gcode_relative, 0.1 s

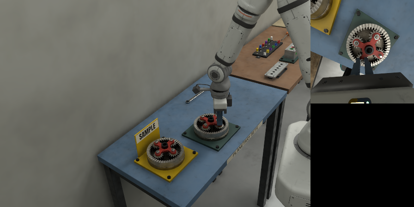R 418 -71 75, -1 0 -100, 32 -95 0, 12. Base. Camera 143 881 814, 42 -73 -54, -89 -44 -11

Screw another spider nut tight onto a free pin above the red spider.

G91 G1 X0.0 Y0.0 Z0.0 A-0.3 B0.0 C-12.8 S7.1
